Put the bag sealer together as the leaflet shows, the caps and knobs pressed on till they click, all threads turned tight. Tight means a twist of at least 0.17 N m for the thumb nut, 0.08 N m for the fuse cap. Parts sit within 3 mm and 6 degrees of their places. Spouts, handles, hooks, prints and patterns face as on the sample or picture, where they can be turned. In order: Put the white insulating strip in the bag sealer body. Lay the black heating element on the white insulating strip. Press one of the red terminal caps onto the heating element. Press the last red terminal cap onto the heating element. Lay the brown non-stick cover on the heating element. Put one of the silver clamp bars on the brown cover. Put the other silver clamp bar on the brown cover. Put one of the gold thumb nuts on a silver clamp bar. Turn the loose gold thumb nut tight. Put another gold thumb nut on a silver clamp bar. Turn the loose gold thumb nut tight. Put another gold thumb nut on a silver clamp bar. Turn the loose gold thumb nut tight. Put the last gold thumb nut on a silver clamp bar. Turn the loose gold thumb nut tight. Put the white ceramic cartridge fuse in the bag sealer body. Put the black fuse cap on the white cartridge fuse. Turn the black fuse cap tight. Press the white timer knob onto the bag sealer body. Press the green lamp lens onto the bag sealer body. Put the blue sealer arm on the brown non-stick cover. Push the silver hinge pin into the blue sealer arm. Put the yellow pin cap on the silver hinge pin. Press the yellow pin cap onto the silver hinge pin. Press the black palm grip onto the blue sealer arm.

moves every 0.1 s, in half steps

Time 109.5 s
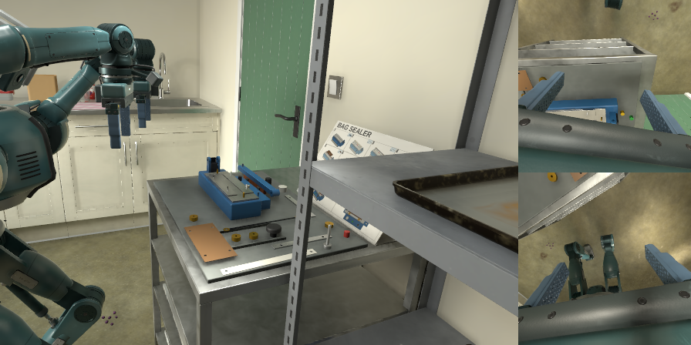C519 R425552452500600500516500401110e385510389 L415557529501600500484500599110e362515582

hold
R500496500 L500496500
R500484500e500484500 L500484500e500484500
R500466500e500466500 L500468500e500466500
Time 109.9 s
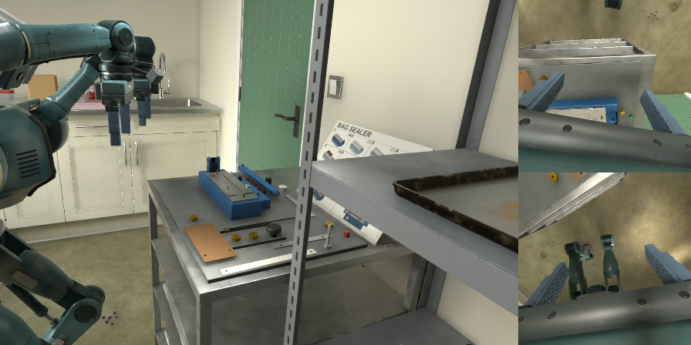C519 R425549452500600500516500401110e385509389 L415555529500600500484500599110e362513582

R500454500e500456500 L500454500e500456500
R500448500e499456502 L500446500e500456497
R500452500e499458502 L500452500e500458497
R500460500e500460500 L500460500e500460500
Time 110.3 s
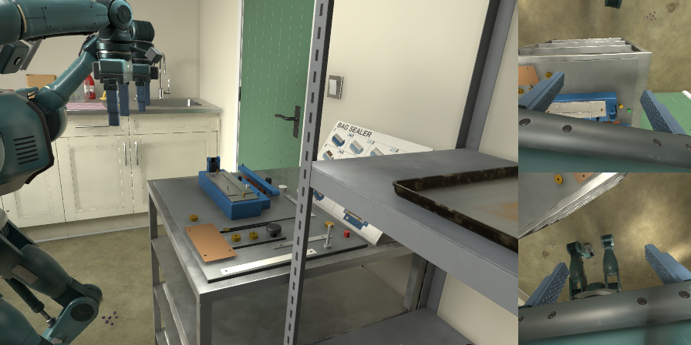C519 R425539452500600500516500401110e385499389 L415544529500600500484500599110e362504582

R500462500e500460500 L500462500e500460500
R500462500e500460500 L500462500e500460500
R500460500e500460500 L500462500e500460500
R500462500e501460498 L500464500e502460501
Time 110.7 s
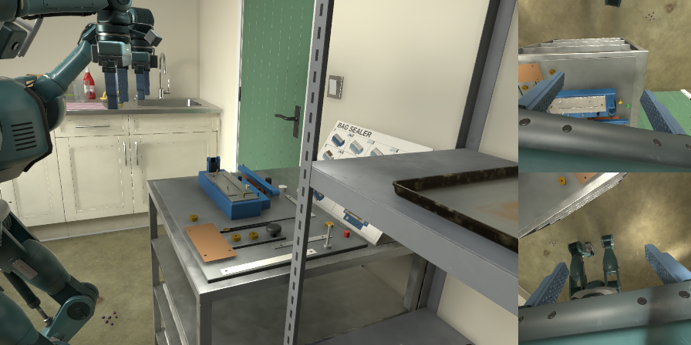C519 R425530452500600500516500401110e385491389 L415536529500600500484500599110e362495582

R500472500e503460497 L500470500e502462504
R500486500e500476497 L500484500e500476503
hold
hold
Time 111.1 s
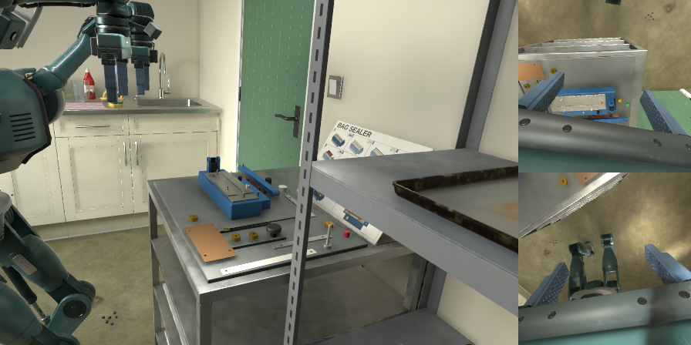C519 R425528452500600500516500401110e385485389 L415533529500600500484500599110e362490582

hold
hold
hold
L500500500 B503498496
B510493487
